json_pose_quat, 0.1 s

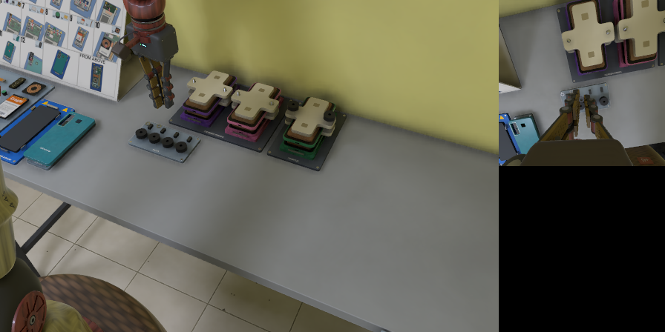R 581 278 101, 0 0 -100, -1 -100 0, 9. Base. Camera 23 -338 744, 56 39 -73, 56 -83 -2
{"arm": {"position": [0.581, 0.278, 0.101], "rotation": [0.001, 1.000, -0.005, 0.002], "gripper": 0.009}, "base": [0.000, 0.000, 0.000]}

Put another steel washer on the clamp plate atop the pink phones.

{"arm": {"position": [0.620, 0.250, 0.102], "rotation": [0.001, 1.000, 0.021, 0.001]}}
